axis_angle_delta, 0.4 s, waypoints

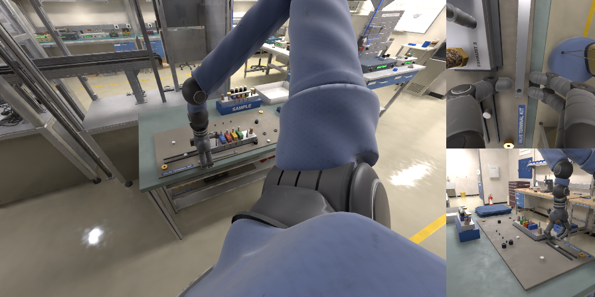R 513 -377 12, 0 0 -100, -88 48 0, 27, tips 0 -25 158, 15 24 160, -15 24 160. Base. Head -48 44. Camera 109 -68 586, 48 -53 -70, -74 -67 0

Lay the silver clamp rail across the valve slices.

position: 0.0 0.0 0.0; rotation: 0.01 0.98 -0.18 0.1; gripper: 1.9; thumb: 0.0 0.4 0.0; index: 0.0 -0.1 0.0; middle: 0.0 -0.5 0.1
base: 0.0 0.0 0.0
head: 0.1 0.0
